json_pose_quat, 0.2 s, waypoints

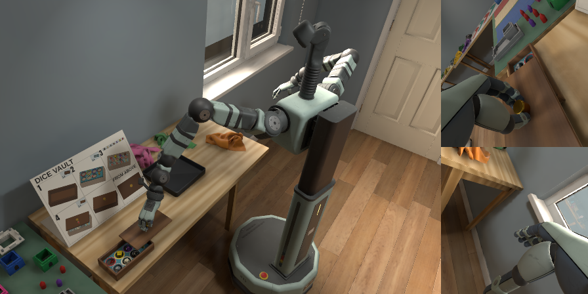R 438 -406 118, 0 2 -100, 73 68 2, 81, tips 13 -10 103, 18 89 104, 3 90 105, -11 90 102. L 160 738 88, 0 1 -100, 47 -88 0, 14, tips 13 -26 104, 20 -54 105, 5 -52 104, -9 -36 47. Base. Camera -636 1194 1194, 55 -56 -62, -67 -74 8
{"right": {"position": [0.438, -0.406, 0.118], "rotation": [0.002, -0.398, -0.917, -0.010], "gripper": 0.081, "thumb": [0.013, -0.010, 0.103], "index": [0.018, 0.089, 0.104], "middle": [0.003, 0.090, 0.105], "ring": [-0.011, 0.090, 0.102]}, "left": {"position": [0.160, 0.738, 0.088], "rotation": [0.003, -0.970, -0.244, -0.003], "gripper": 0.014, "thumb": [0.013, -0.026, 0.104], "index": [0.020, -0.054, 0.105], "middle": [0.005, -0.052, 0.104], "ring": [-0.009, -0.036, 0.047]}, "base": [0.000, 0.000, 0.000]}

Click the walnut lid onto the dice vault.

{"left": {"position": [0.159, 0.738, 0.088], "gripper": 0.001, "thumb": [0.014, -0.037, 0.101], "index": [0.018, -0.046, 0.103], "middle": [0.005, -0.050, 0.104], "ring": [-0.009, -0.036, 0.048]}}
